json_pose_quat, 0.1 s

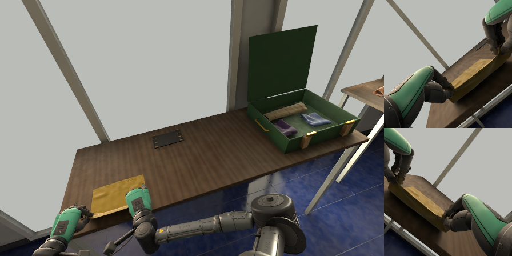R 468 -63 71, 55 10 -83, 82 16 56, 0, tips 15 40 125, 22 50 126, 3 45 125, -13 47 122, -28 88 110. L 469 110 69, 53 -11 -84, -82 17 -54, 0, tips 15 -40 125, 23 -48 125, 7 -49 127, -12 -47 122, -28 -88 110. Base. Camera 54 -214 700, 75 -18 -63, -29 -95 -8
{"right": {"position": [0.468, -0.063, 0.071], "rotation": [0.188, 0.610, 0.737, 0.221], "gripper": 0.000, "thumb": [0.015, 0.040, 0.125], "index": [0.022, 0.050, 0.126], "middle": [0.003, 0.045, 0.125], "ring": [-0.013, 0.047, 0.122], "little": [-0.028, 0.088, 0.110]}, "left": {"position": [0.469, 0.110, 0.069], "rotation": [0.180, -0.608, 0.742, -0.219], "gripper": 0.000, "thumb": [0.015, -0.040, 0.125], "index": [0.023, -0.048, 0.125], "middle": [0.007, -0.049, 0.127], "ring": [-0.012, -0.047, 0.122], "little": [-0.028, -0.088, 0.110]}, "base": [0.000, 0.000, 0.000]}

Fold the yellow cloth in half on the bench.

{"right": {"position": [0.478, -0.064, 0.078], "rotation": [0.174, 0.614, 0.742, 0.205], "thumb": [0.019, 0.069, 0.111], "index": [0.018, 0.031, 0.117], "middle": [0.005, 0.038, 0.121], "little": [-0.028, 0.089, 0.110]}, "left": {"position": [0.479, 0.111, 0.077], "rotation": [0.166, -0.615, 0.744, -0.201], "thumb": [0.019, -0.069, 0.111], "index": [0.019, -0.032, 0.118], "middle": [0.005, -0.039, 0.121], "little": [-0.028, -0.089, 0.110]}}
